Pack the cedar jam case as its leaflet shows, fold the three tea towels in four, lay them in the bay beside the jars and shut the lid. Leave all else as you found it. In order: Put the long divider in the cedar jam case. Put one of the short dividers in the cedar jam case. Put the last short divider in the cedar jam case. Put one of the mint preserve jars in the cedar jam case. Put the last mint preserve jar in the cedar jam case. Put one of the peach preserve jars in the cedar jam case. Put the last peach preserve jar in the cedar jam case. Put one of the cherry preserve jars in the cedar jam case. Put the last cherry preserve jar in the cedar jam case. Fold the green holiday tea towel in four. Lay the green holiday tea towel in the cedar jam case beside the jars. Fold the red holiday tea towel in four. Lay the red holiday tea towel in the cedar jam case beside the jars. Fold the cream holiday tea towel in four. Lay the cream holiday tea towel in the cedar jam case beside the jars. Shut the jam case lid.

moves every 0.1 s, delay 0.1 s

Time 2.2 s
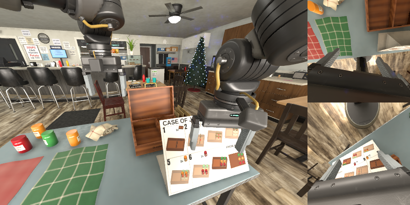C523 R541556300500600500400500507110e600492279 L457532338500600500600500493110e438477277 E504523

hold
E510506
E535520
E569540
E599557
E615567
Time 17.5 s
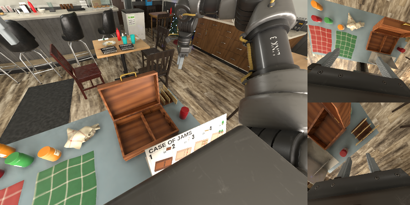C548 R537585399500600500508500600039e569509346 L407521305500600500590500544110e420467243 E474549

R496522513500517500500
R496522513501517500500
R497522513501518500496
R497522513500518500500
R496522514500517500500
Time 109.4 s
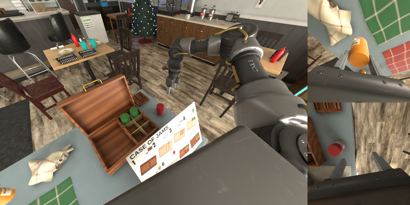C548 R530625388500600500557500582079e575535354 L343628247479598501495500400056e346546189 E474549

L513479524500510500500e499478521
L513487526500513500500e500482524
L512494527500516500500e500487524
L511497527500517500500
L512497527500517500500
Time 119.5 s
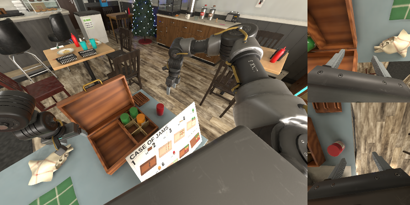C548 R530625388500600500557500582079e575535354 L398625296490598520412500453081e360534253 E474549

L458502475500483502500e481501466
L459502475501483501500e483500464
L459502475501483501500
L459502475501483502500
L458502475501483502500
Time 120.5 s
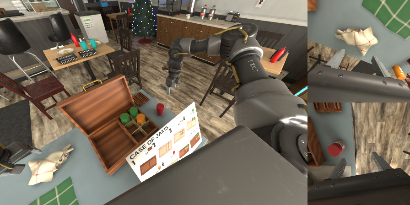C548 R530625388500600500557500582079e575535353 L356628271475596514452500412081e346539213 E474549

L458502477500491501500e497508464
L458503478500493500500e499509466
L458504478500494500500
L458503478500494500500
L458502478500494501500
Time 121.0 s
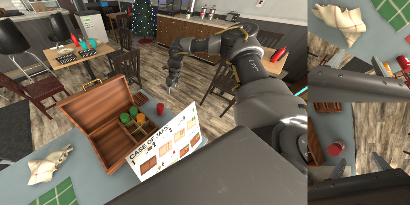C548 R530624388500600500557500582079e575534353 L335628259473596510464500407081e345543195 E474549

L458503478500494501500
L458504478500494500500
L458504478500494500500
L458503478500494501500e502501488
L458503478500494501500
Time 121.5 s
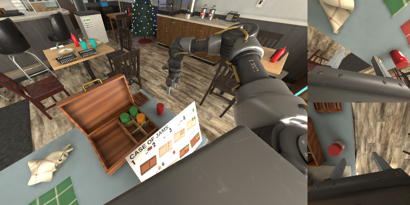C548 R530625388500600500557500582079e575535353 L311631246472596507475500403081e346547187 E474549

L459503478500494501500
L458503477500494501500
L458503478500494501500
L458503478500494501500
L458503479500493501500
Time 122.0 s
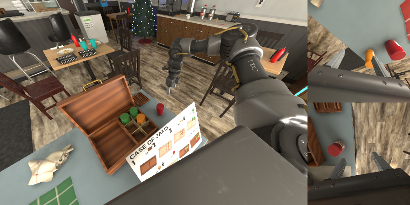C548 R530625388500600500557500582079e575535354 L292633236471596505484500401081e346548187 E474549

L458503478500493500500
L459503479500494501500
L459503479500494501500
L463505481500495501500
L472508486500496501500
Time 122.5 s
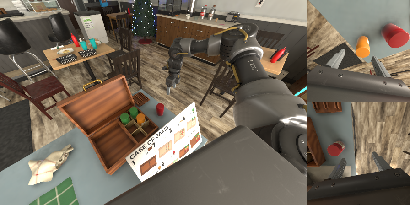C548 R529625388500600500557500582079e575535354 L271635225471596502495501400081e345551199 E474549

L482512492
L491515497
L497518499
L500519500
L500519500
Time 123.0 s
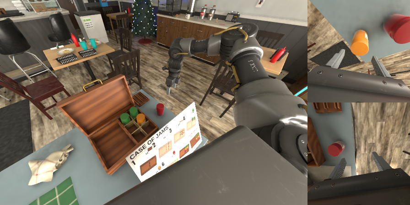C548 R529625388500600500557500582079e575535353 L266643222470596501497500400081e345558207 E474549

L501518500500499500500
L501516500
L500512500
L500507500
L500503500
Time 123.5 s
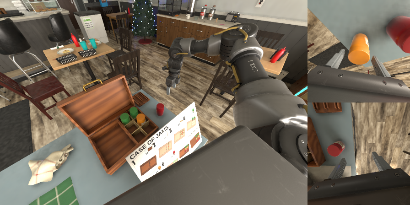C548 R530625388500600500557500582079e575535353 L266650222471596501498500400081e345563209 E474549

hold
hold
L500500500500500500495
L501500500
L503500501500500500492
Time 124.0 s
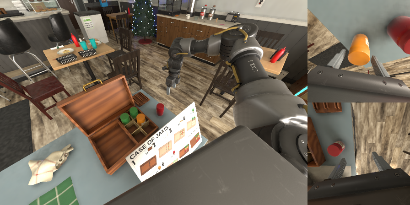C548 R530625388500600500557500582079e575535353 L266651223470596501498500400076e345563209 E474549

L504499501
L504499501
L503499501
hold
L500500500
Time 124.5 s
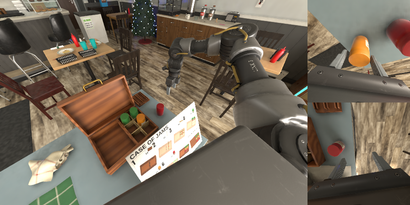C548 R529625388500600500557500582079e575535353 L268650223470596501498500400070e345561206 E474549

hold
hold
L500500500500500500460
L500500500500500500460
L500499500500500500460
L500499500500500500490
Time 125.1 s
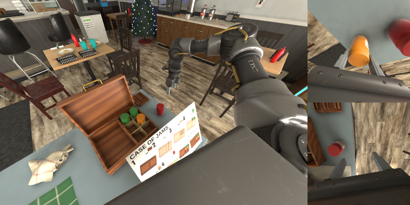C548 R530625388500600500557500582079e575535353 L268651223471596501498500400057e345561207 E474549

L500499500500500500490
L500499500500500500490
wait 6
L501499499
hold
hold
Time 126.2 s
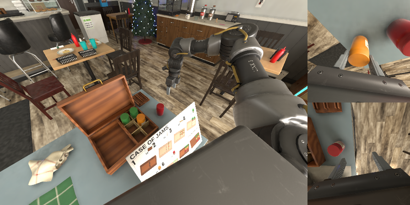C548 R530625388500600500557500582079e575535353 L268651223471596501498500400057e345561206 E474549

hold
L500496500
L500492500
L500485500
L501479500
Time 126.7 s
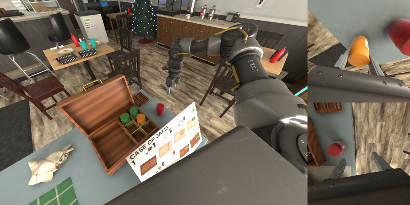C548 R530625388500600500557500582079e576535353 L268649223471596501498500400057e345560206 E474549

L503471502
L505467504
L508464508
L511463512500501500500
L517465516500502500500
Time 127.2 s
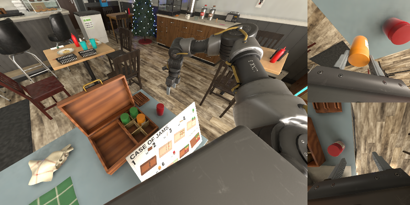C548 R530625388500600500557500582079e576535354 L271632226470596501497500400057e345550200 E474549

L523471519500503500500
L531481520500505500500
L537489522500506499500
L542495522500507499500
L544497523500508499500
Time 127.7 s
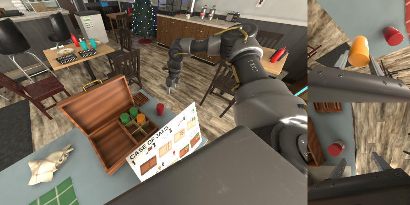C548 R530625388500600500557500582079e575535354 L284623235471596502490500400057e346546190 E474549

L545498523500509499500
L545498523501509499500e501498495
L545499523500509499500e501495497
L545499523500508499500
L545499523500508499500
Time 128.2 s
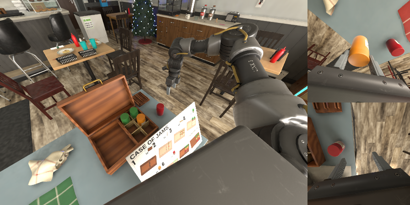C548 R530625388500600500557500582079e575535354 L306623246472596507475499403057e346545187 E474549

L545499523500509499500
L545499523500509500500
L545499524501508500500
L545499524501508499500
L545499523500509499500e499492524
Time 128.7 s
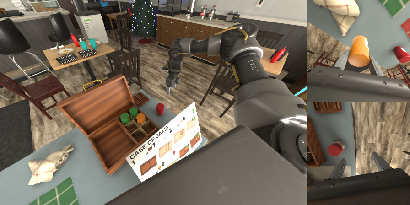C548 R530625388500600500557500582079e575535353 L330622260473596512460500408056e346544193 E474549

L545499522500509500500e499491526
L545499523500509500500e500488530
L546499523500509500500e502483536
L545499523500510499500e504483537
L544497523500512499500
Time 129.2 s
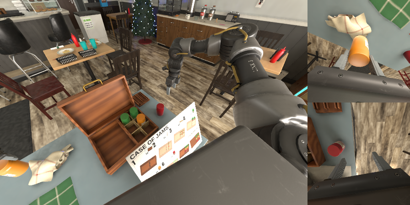C548 R530625388500600500557500582079e575535354 L350622270474595516447500415056e346537209 E474549

L544498523499514499500
L544498523499515500500
L544498523500516499500
L544497524500516499500
L545498523500516499500e513492539
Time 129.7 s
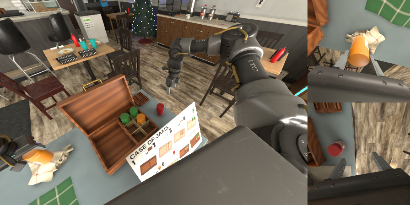C548 R530625388500600500557500582079e575535353 L372622282480596521428500431056e349533228 E474549

L545498524500516500500e516492542
L544498523501516500500e518494540
L544497523501516500500e520494539
L544497523501516500500
L544498523500515500500
